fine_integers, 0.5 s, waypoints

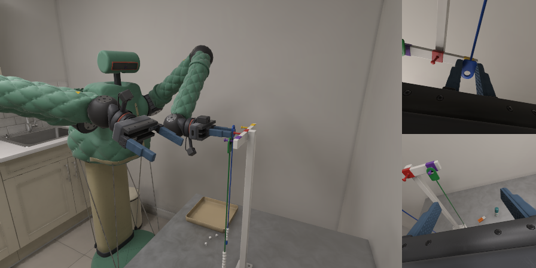R 818 -491 470, 94 8 -34, 9 -100 0, 110. L 877 -243 457, 100 9 0, -9 100 0, 24. Camera 1167 -895 657, -50 82 -28, 85 52 1
81844,-49091,47047,-25289,-1082,-17709,10956,87744,-24295,45733,-716,15701,682,2412

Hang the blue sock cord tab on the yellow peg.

81797,-49127,47062,-25279,-1077,-17710,10956,89328,-23835,46470,-718,15702,677,0
